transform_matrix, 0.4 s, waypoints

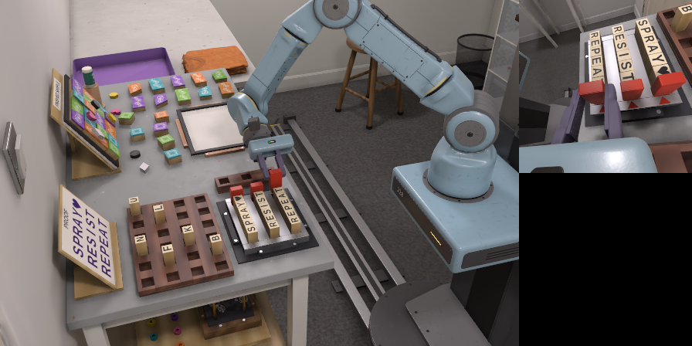R 528 -52 61, -3 90 -44, 100 3 0, 27. Base. Camera 779 939 794, -18 -79 -58, -97 25 -3
matrix: -0.012 1.000 -0.029 0.528 0.437 0.031 0.899 -0.052 0.899 -0.001 -0.437 0.061; gripper: 0.027
base: 0.000 0.000 0.000

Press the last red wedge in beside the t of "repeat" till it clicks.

matrix: -0.012 1.000 -0.029 0.526 0.437 0.031 0.899 -0.047 0.899 -0.002 -0.437 0.046; gripper: 0.000
